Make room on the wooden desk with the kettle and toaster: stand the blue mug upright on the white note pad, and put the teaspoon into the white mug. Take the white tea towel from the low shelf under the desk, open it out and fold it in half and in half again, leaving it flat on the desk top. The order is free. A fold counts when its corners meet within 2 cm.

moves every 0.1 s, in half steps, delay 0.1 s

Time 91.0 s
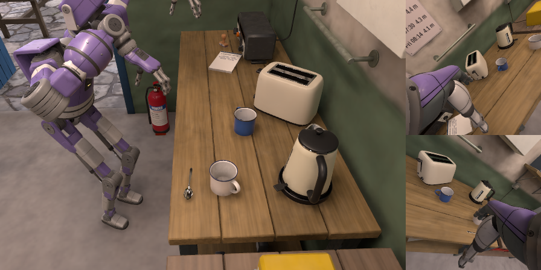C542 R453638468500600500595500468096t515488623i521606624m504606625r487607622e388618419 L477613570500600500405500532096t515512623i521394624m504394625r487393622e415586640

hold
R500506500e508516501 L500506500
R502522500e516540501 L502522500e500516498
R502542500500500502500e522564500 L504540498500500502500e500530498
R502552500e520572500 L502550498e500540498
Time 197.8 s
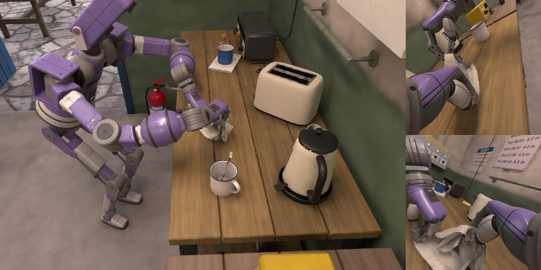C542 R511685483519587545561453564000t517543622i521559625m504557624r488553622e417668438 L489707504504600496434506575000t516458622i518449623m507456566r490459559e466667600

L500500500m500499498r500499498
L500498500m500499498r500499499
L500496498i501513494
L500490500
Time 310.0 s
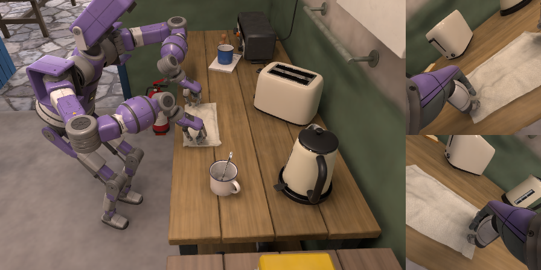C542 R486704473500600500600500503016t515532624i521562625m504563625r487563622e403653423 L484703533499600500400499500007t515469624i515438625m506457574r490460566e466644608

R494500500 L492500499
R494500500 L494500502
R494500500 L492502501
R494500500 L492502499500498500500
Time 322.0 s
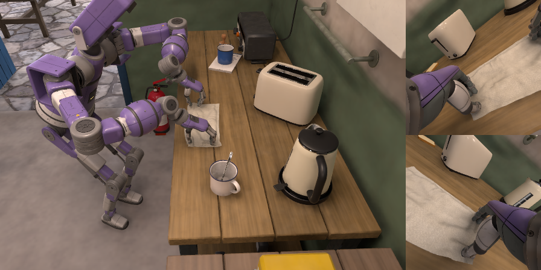C542 R493706473508600500600492503071t515504625i521590626m504590626r487590622e405657425 L485702533500600500400500497020t515471624i521437626m504436625r488435622e466645607

L492500499
L494502498m500499500
L494500498
L494500500
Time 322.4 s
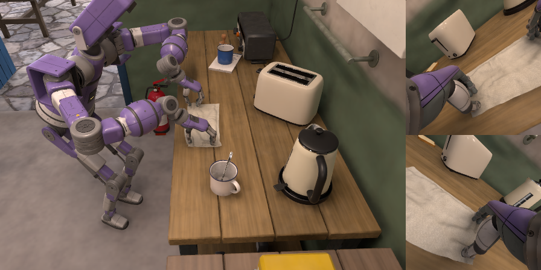C542 R493706473508600500600492503071t515504625i521590626m504590626r487590622e405657425 L484702533500600500400500497020t515471624i521436626m504436625r488435622e466645607

L492500499
Rt500499500 L492502499
hold
L496504500
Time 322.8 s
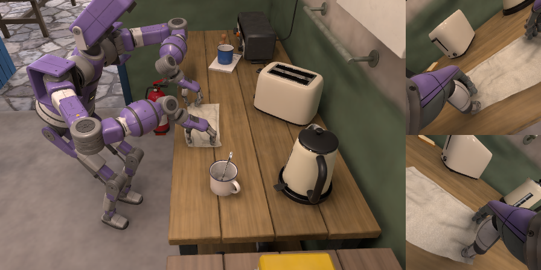C542 R493705473508600500600492503071t515504625i521590626m504590626r487590622e405657425 L483702533500600500400500497020t515471624i521436626m504436625r488435622e466645607

L498506500
L498508500
L500508500e500496498
L500506500
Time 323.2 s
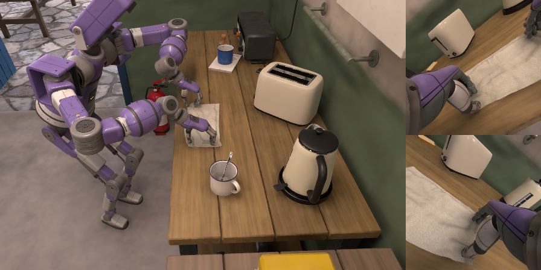C542 R493705473508600500600492503071t515504625i521590626m504590626r487590622e405657425 L482704533500600500400500497020t515471624i521436626m504436625r488435622e466646607

hold
hold
Rt500498499 L502504500
L506512500500500502500
L506518500500500504500
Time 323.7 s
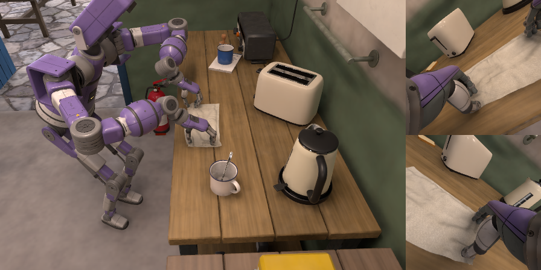C542 R493706473508600500600492503072t515503624i521590626m504590626r487590622e405657425 L482705533500600500400500497020t515471624i521436626m504436625r488435622e466645606

L504518500
L500516500
L498514500
Rt500499501 L498512500m500500501
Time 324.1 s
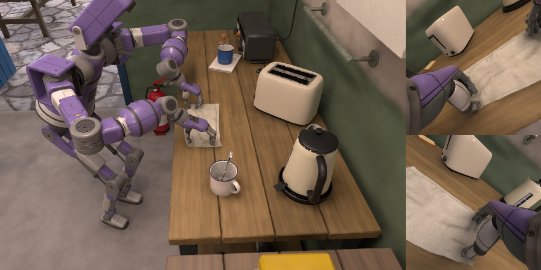C542 R492706473508600500600492503072t515503624i521590626m504590626r487590622e405657425 L483706532500600499400500497019t515471624i520437625m504436625r488435622e466647607

Rt500500501 L498510500
L500508500t500499500m500499501r500504500
L502508500t500493499i500503500m500501500r500506500
L506508500500500504500t501486496i500506498m500503499
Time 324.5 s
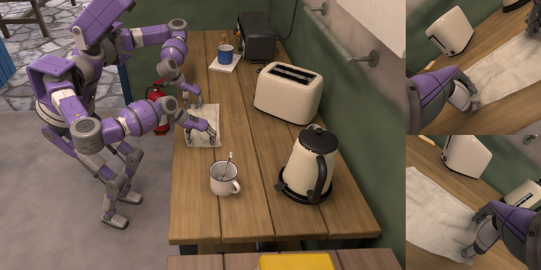C542 R492705473508600500600492503072t515503625i521590626m504590626r487590622e405657425 L483706533499600500400499497017t515469624i521438625m504437625r488438622e466647607

L508508501t501483495i500508498m500504499
L508506501502500504500t501487496i500507498m500503499r500502500
L508506499502500504500r500502500
L506506498i500505499m500501500r500502500
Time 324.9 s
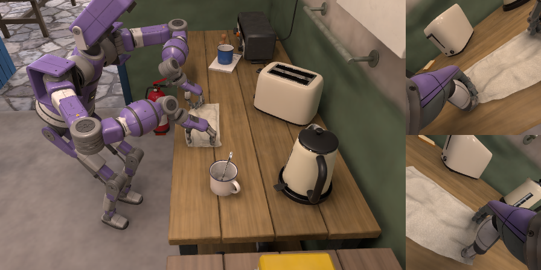C542 R492705473508600500600492503072t515503625i521590626m504590626r487590622e405657425 L485707533497600500400497497000t516457621i521444623m504441623r488442622e466647607

L504506500500500502500t501494498m500501500r500502500
L502508500500500502500t501493498m500501500
L502508500500500504500i500505498m500502500r500502500
Lt501492497
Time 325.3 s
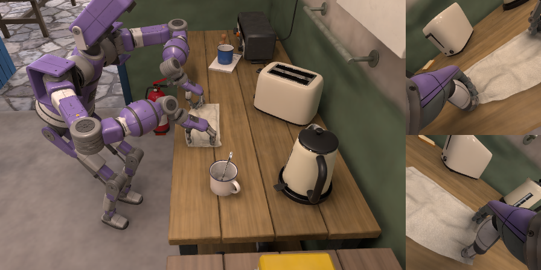C542 R492705473508600500600492503072t515503625i521590626m504590626r487590622e405657425 L485707533496600500400496497000t516458622i521444624m504442623r488443622e466647607

hold
hold
L500506500500500498500t501492497i499506499
L500504500500500494500
L500502500501500490500r500501500
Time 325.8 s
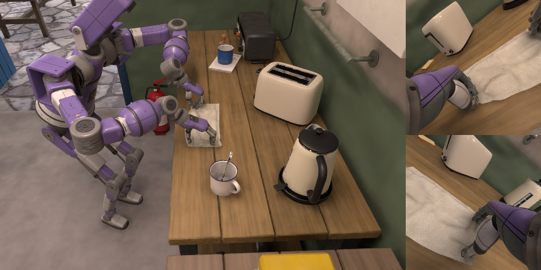C542 R492705473508600500600492503072t515503625i521590626m504590626r487590622e405657425 L486707533496600499400496497000t516458621i521444624m504444623r488445622e466647607

L498504500501500488500t501490497i500506498m500501500
L498506500501500488500r500502500
Rt500501500 L498506500501500488500m500502500
Rt500501499 L498508500501500490500t501490496i500507497
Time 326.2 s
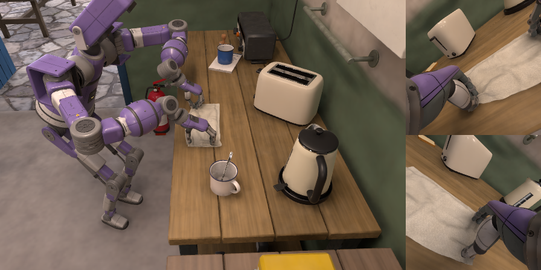C542 R492705473508600500600492503072t515503625i521590626m504590626r487590622e405657425 L486707533504600499400504497000t515458622i521445624m504444623r488446622e466647607

L500506500
L502506500t501492497i499507498
L504504500502500500500t501499500i499502500m500498501r500497500
L506504500t500507502i500497501m500495502r500493500
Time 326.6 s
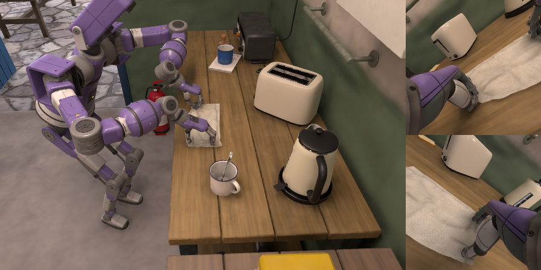C542 R492706473508600500600492503072t515503624i521590626m504590626r487590622e405657425 L486707532509600499400509497000t515457622i521444625m504446623r488447622e466648606

L508504501t500510503i500495501m500494502r500492500
Rt500501501 L508504501t500512502i500493501m500494501r500493500
L508506501t500513502
L506506500t500514502i500496500m500496500r500496500
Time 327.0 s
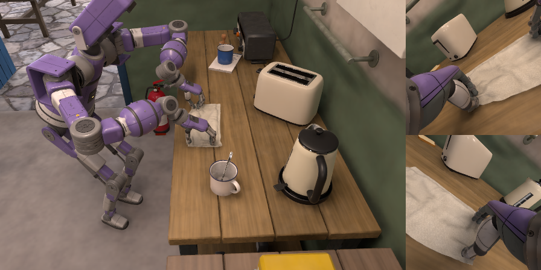C542 R492706473508600500600492503072t515503624i521590626m504590626r487590622e405657425 L487706532509600500400509497008t515462623i521439626m504439625r488438622e466648606

L506506500t501515502i500497500m500497500
L506506500t501516502i500496500m500496500r500496500
Lt501516501i500496500m500496500r500496500
L504508500t501517501i500496500m500495500r500496500
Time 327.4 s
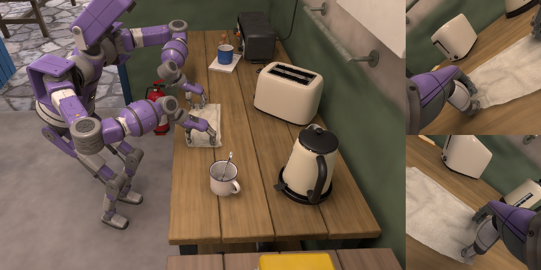C542 R492706473508600500600492503072t515503624i521590626m504590626r487590622e405657425 L489706533509600500400509497021t515471624i521435626m504435625r488434622e466648606

L506508500t501516501i500496500m500496500r500496500
L506508502t501516501i500495500m500495500r500495500
L504508502t501514501
Rt499501500 L504508500t501515500i500495500m500495500r500495500
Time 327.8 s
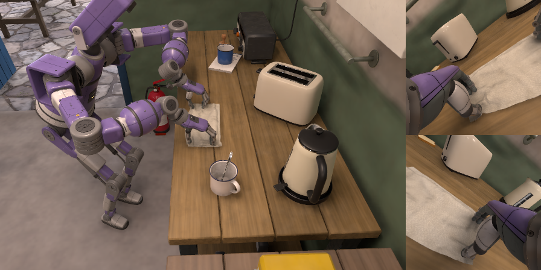C542 R492706473508600500600492503072t515503624i521590626m504590626r487590622e405657425 L490706533509600500400509497034t515480624i521430626m504430625r488430622e466648606

L504510500
L504510500t501513500i500495500m500495500r500495500
L504508500t501510500
L504508500t501511500i500495500m500495500r500495500
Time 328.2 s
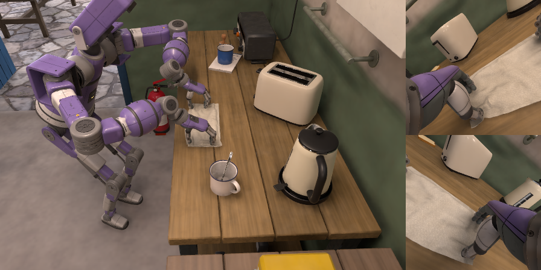C542 R492706473508600500600492503072t515503624i521590626m504590626r487590622e405657425 L491706533508600500400508497048t515488624i521425626m504425625r488425622e466648607

Rt500501500 L504508500t501508500
L504506500t501509500i500495500m500495500r500495500
L506506500t501506500
L506506500t501507500i500495500m500495500r500495500
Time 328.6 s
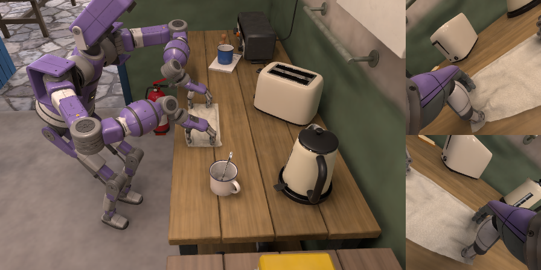C542 R492706473508600500600492503072t515503624i521590626m504590626r487590622e405657425 L492706533508600500400508497059t515494624i521420626m504420625r488419622e466648607

L506506500
L504506500t500505500i500495500m500495500r500495500
L504506500
L506504500t500505500i500495500m500495500r500495500
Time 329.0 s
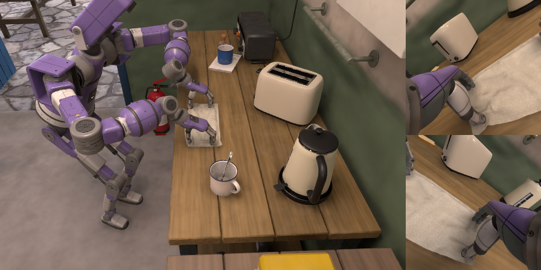C542 R492706473508600500600492503072t515503624i521590626m504590626r487590622e405657425 L493705533508600500400508497071t515500624i521414626m504414625r488413622e466648607

L506506500t500503500
L504506500t500501500
L502506500m500501500r500501500
Lt500492501i500503500m500503500r500506500
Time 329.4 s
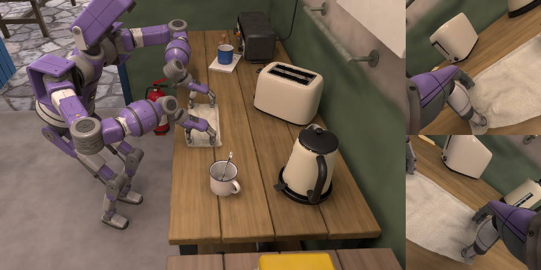C542 R492706473508600500600492503072t515503624i521590626m504590626r487590622e405657425 L494705533508600500400508497077t515503624i521410626m504410625r488410622e466648607

Lt500486501i500506500m500504500
Lt500482501i500507500m500504500
Lt500485501i500505500m500503500r500503500
Lt501491500i500503500m500504500r500504500
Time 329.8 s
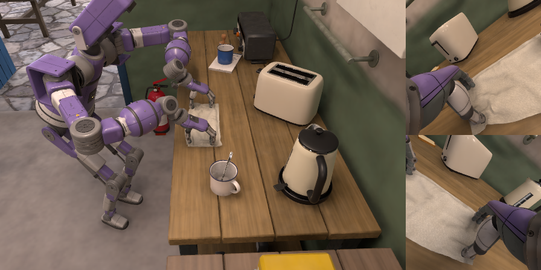C542 R492706473508600500600492503072t515503624i521590626m504590626r487590622e405657425 L494705533508600500400508497063t515493625i521416626m504414625r488415622e466648607

Lt501496500i500503500m500504500r500506500
Lt501504500i500495500m500497500r500495500
Lt500509500i500491500m500492500r500490500
Lt501510500
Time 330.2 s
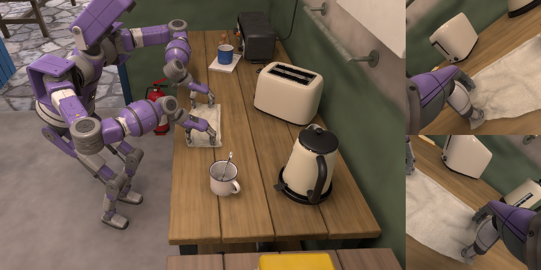C542 R492706473508600500600492503072t515503624i521590626m504590626r487590622e405657425 L494705533508600500400508497059t515490625i521416626m504416625r488417622e466648607

Lt501510499m500496500
Lt501509499
Rt500502501
hold
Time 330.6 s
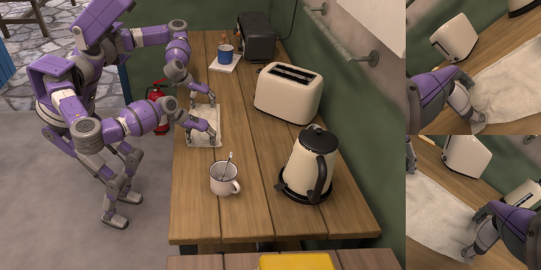C542 R492706473508600500600492503072t515503624i521590626m504590626r487590622e405657425 L495705533508600500400508497073t515498624i521410626m504410625r488409622e466648607

hold
Lt501502500
R500508498t500498500i500504500m500503500r500503500 L500506500500500500500t501505500i500497500m500497500r500497500
R502510498500500502500t500497500 L502510500500500502500
R504512498500500506500m500503500 L502512500500500506500
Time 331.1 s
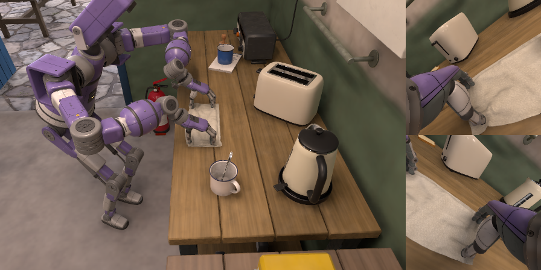C542 R492705473508600500600492503074t515503625i521592626m504591626r487592622e405657425 L495705533508600500400508497078t515501624i521408626m504409625r488408622e466648607

R504514498499500508500t500497499 L502512500500500506500
R502512498500500506500t500497499 L502512500500500506500t501501500i500499500r500501500
R502512498500500506500 L502510500502500506500t500494501i500502500m500502500r500505500
R502512498 L502510500502500504500t500489501i500504500m500503500
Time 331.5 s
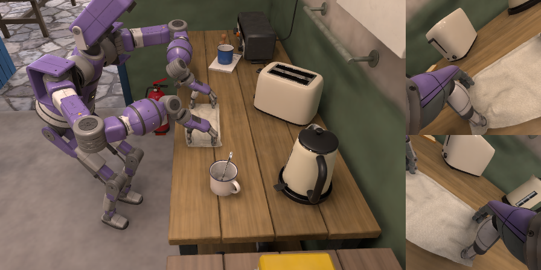C542 R493706473502600500600498503078t515501624i521594626m504593626r487593622e407656427 L495706533502600500400502497081t515502624i521407626m504407625r488408622e466648607

R502512498500500502500 Lt500487501i500506500
Rt500496500i500502500m500504500r500503500 L502510500500500500500i500503500
R502512500 L504508500t501496500i500499500m500499500r500498500
R504512500t500494500i500504500m500507500r500505500 L506508500t501504500i500493500m500495500r500493500
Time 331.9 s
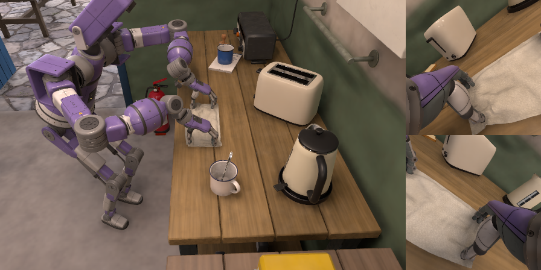C542 R494706473501600500600499504080t515499624i521595626m504593625r487595622e408656427 L495706533501600500400501497071t514497625i521411626m504409625r488411622e466648607

R504512498t500493500m500507500 L506508500t501508500i500491500m500493500r500490500
R504512498t500492499i500504500m500508500r500504500 L506508500t501506500i500495500m500495501r500494500
R504512498t500492499m500508500r500503500 L506508500t501509499i500494499m500492500r500494500
R504512498t500491497i499504499m500509499r500505500 Lt501508499i500496500m500492500
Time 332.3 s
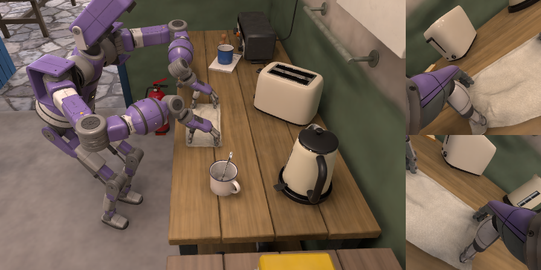C542 R495707473501600500600499503091t515494625i522600626m504599625r487600622e409656428 L497706533501600500400501497084t515503625i521403626m504404625r488402622e466648607

R504512498t501491497m500510499 L506508500t501510498i500494500m500489500r500495500
R504512498t501490497i500504499m500513499r500504500 Lt500508498m500491500
R506512498t501493497m500512499r500503500 L506506500t500509497i500497499m500490499r500495500
Ri500502500m500511499 L506506500t500507497m500490499
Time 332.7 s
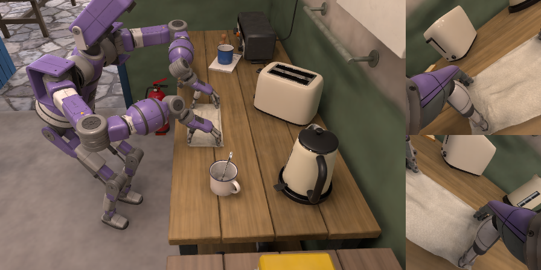C542 R496707473502600500600498504096t516485622i521604624m504609624r487605622e409656428 L498706533501600500400501497096t515512623i521398626m504396625r488396622e466648607

Rt500500499i500501500m500505500 Lm500492499
R500510500t500504502m500501501 Li500497499
Rt501506503m500499501 Lt500498501i500497499m500498500
Rt500505502m500497501 Lt500496502m499500500
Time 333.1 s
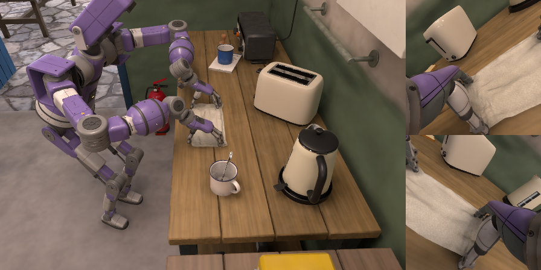C542 R496707473503600500600497504096t516485621i521606624m504613624r487606622e409657428 L498707533502600500400502497096t515516621i521396625m504389625r487394622e466648607

Rm500496501 Lt500495502i500498499m500502500
Rt499503501i500499500m500494501 Li500499500m500503500
Rt499503501m500493501 Lt500497501i499500500m500504500
Rt499503501i500499500m500492502 Lt500497501i500499500m500504501
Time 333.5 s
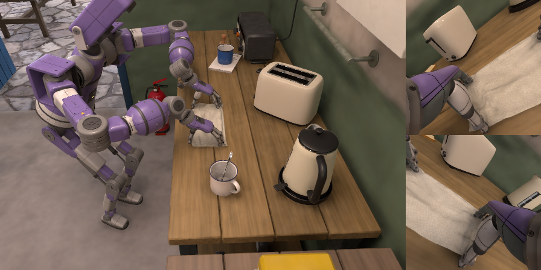C542 R496707473503600500600497504096t515487623i521605624m504611624r487606622e409657428 L498707533501600500400501497096t515513623i521395624m504390624r487394622e466648607

Rt499504501m500492502 Lm500504501
Rm500491502 Lt500497501m500504501
R498510498t500504501m500491502 Lm500505501
Rt500504501m500490502 Lt500497501
Rt500504501 Lm500505501
Rt500504501m500491502
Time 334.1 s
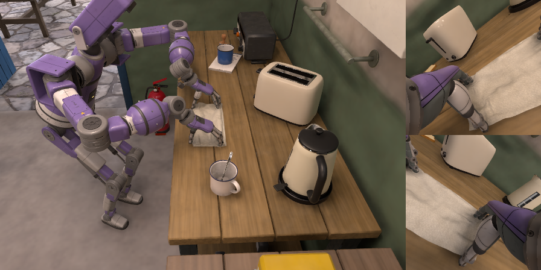C542 R496707473503600500600497504096t515491624i521605624m504606625r487606622e409657428 L498707533501600500400501497096t515511623i521396625m504394625r487394622e466648607

hold
Rm499492502
Lm499503501
Rm500492501
Rt500501499m500492501
hold
Rt501501500 Lm500503501
Rm500494501
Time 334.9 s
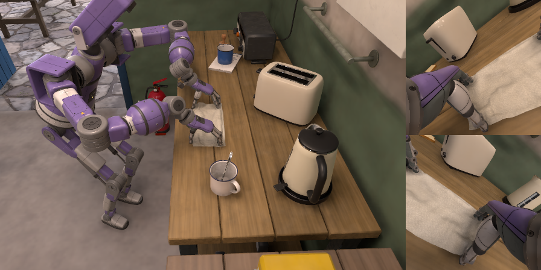C542 R497707473503600500600497504096t515492623i521605624m504604625r487606622e409657428 L498706533502600500400502497096t515511623i521396625m504395625r487394622e466648607

hold
Rm500495501
Rt501501500
hold
Rm500496501 Lt500498500
Lm500502500
hold
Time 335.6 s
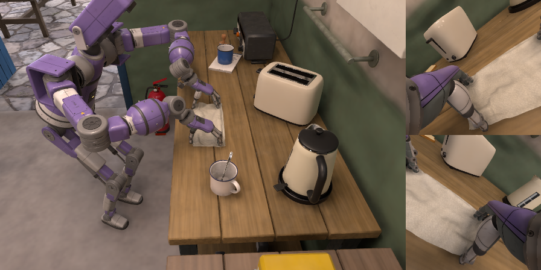C542 R497707473503600500600497504096t515492623i521605624m504604625r487606622e409657428 L498706533502600500400502497096t515510623i521396625m504395626r487394622e466648607

Rm500497501
hold
hold
hold
Rm500498501 Lt500497500
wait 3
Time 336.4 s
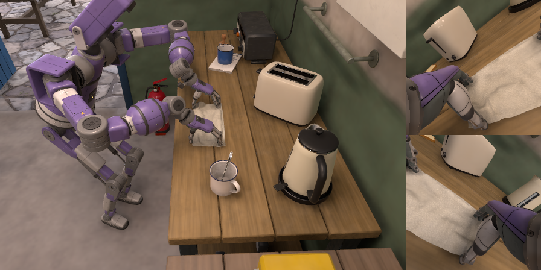C542 R496707473503600500600497504096t515492623i521605624m504604625r487606622e409657428 L498707533502600500400502497096t515508623i521396625m504395625r487394622e466648607

hold
Rm501499501
Lt500499501
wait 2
Lt500500499
Rm500500501 Lm500501501
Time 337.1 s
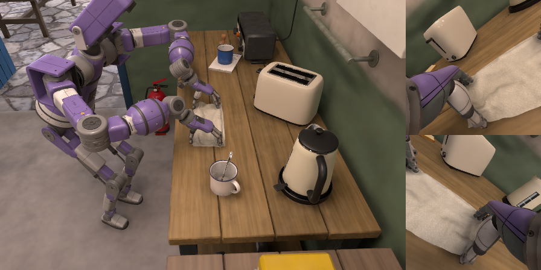C542 R496707473503600500600497504096t516492623i521605624m504605625r487606622e409657428 L498706533502600500400502497096t515506624i521396625m504395625r487394622e466648607

hold
Lt500501501
Lt500503501
Rt501500500 Lt500503501
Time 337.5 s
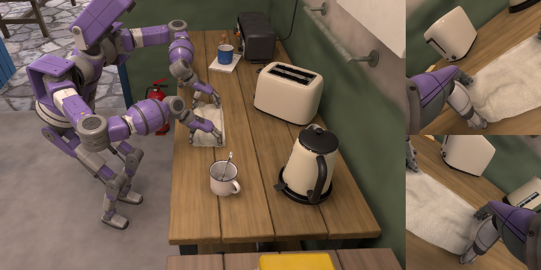C542 R496707473503600500600497504096t516492623i521605624m504605626r487606622e409657428 L498706533502600500400502497096t515508624i521396625m504395626r487394622e466648607

Lt500503500
hold
hold
hold
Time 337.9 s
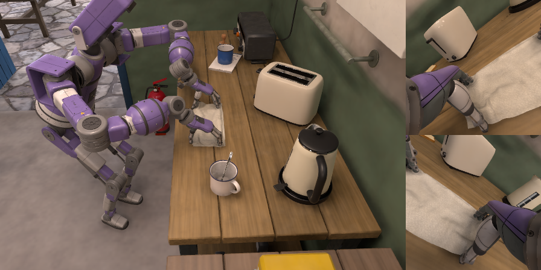C542 R496707473503600500600497504096t516492623i521605624m504605626r487606622e409657428 L498707533502600500400502497096t515511623i521396625m504395626r487394622e466648607

Rm499501500
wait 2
R498508500 L500502500m501501500
R498504498 L500498500
R500494498m500500501 L502490500
R500484498t499497500 L502482498m500501500
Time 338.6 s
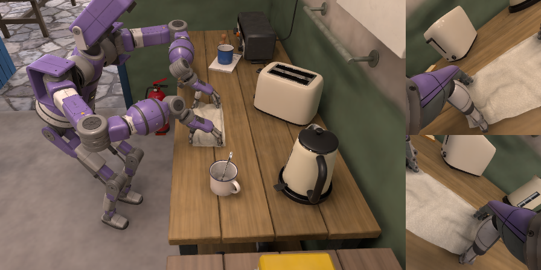C542 R496707473502600500600498504096t516492623i521605624m504606625r487606622e409656428 L498706533501600500400501497096t515511623i521396625m505395626r487394622e466648607

R500478502500498502500 L502478498500504502500m499500500
R498478504500492502500t499507501i500493501m500498499r501498500 L502478496500508500500t500495502i500502501m499502500r500502500
R497484510500482502500t499516501i500488501m500492499r501492500 L509482491500518500500t500489502i500508501m499508500r500508500
R495490514500474502500t500516501i500485501m500489499r500489500 L513490487500526500500t500486501i500511501m500511500r500511500
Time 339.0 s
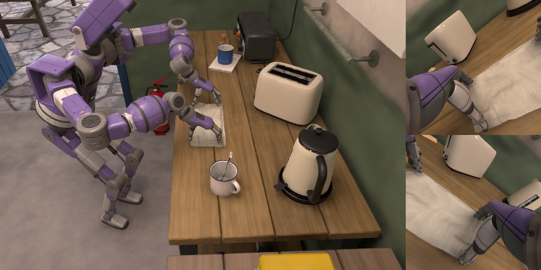C542 R496702474501600500599499510088t515497624i521598625m504603625r488603622e409654428 L499701532501600500400501504094t515507624i521399626m504398626r488397622e466646608

R493494515500468500500t500513500i500487500m500488500r500489499 L517496485500532500500i500511500m500511500r500511500
R493496517500464500500t500512500i500487500m500488500r500489500 L517498483500536500500i500509500m500512500r500511500
R490498519500462500500t500514500i500488500m500488500r500489500 L518498481500538500500i500509500m500512500r500511500
R490498521502462502500t500515500i500488500m500488500r500488500 L518496481500540500500t499512498i500509500m500512500r500511500e498496506
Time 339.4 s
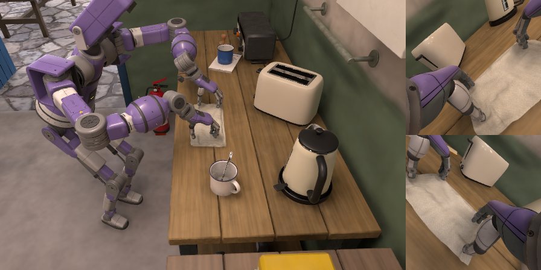C542 R494701478501600500594500534056t515514624i521581625m504588625r488589622e409655428 L502701528501600500404501528068t516496625i521413626m504413626r488411622e465646610

R490498519502462502500t500511500i500488500m500488500r500489500e504498502 L520496482498538502500t499513499i500509499m500512500r500511500e498492506
R492496519500462500500t500502500i500495500m500488500r500488500 L520496482498538502500i500509499m500512499r500512500
R492494519500464500500t500501500i500495500m500488500r500488500 L518496481500538500500i500512500m500511500r500512500
R490500519500462502500t500502500i500497500m500495500r500495500 L517500483500538500500i500511500m500505500r500506500
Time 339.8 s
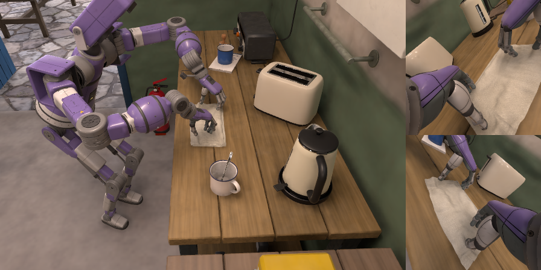C542 R493701482500600500583500555035t515523624i521572625m504575625r488576622e410654428 L506700525500600500414500550069t515508624i521423625m504426625r488424622e465645611

R492498519500462502500m500496500r500495500 L518498481500538500500i500505500m500504500r500506499
R492498519500462502500t500504499i500497499m500499499 L518498481500538500500t500498501m500501500
R492496519500462500500t500501500i500499500m500498500 L518498481500538500500t501491502i500502499m500503499
R490498519500462500500t500504499i500498500 L518498481500538500500t500495500i500502500m500501500r500501500
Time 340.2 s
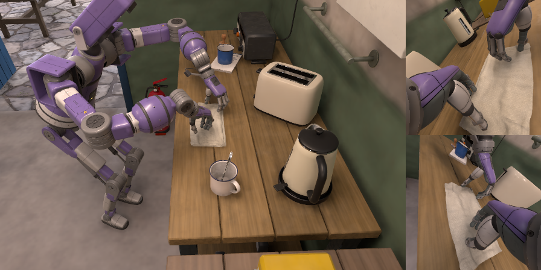C542 R491700486499600500565501576028t515526624i521568625m504569625r488570622e412656431 L509700521500600500431500572062t515508624i521430625m504431625r488431621e465646609

R490498519500462500500t501508499i500496500m500498500 L520498482500538500500t500492499
R492498519500464502500t500499500i500501500m500499500e520498520 L518498481500538500500t500494499e508504475
R494498522500466502500 L514498481500536500500t500492499e508504473
R494498522500468500500 L512500479500532500500t500489500
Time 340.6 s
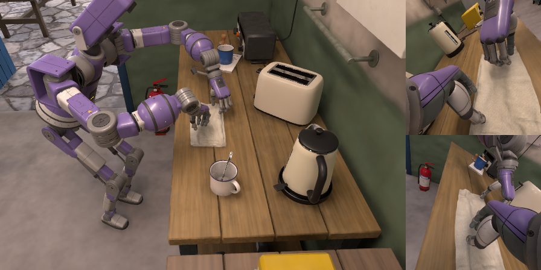C542 R489700490498600500543501590023t515530624i521566625m504568625r488569622e416657434 L513699517499600500453500588051t515498625i521432625m504432625r488431621e467647605

R496502522500472500500 L506504478500528500500t500488500
R498504524500476500500 L502504476500526500500t500486500
R500506526500476502500 L502504474500524500500t500486500
R500506524500478502500 L502504476500522500500t500494500i500502500m500501500
